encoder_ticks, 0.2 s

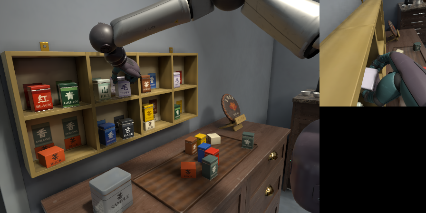R joints 6 54 50 70 83 -88 -10, 730 55 1182, 72 -13 -68, -18 -98 0, 47, tips 15 15 124, 23 77 125, 7 77 125, -10 43 56, -22 42 50. Torso joints 798. Base. Camera 99 472 1241, 70 -68 -22, -70 -71 -4
2121,2667,2617,2846,2996,1048,1932,47,15,15,124,23,77,125,7,77,125,-10,43,56,-22,42,50,798,0,0,2048

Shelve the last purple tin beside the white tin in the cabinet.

2118,2676,2612,2839,2990,1053,1933,33,15,19,124,23,75,125,7,75,125,-10,43,55,-21,41,51,798,0,0,2048
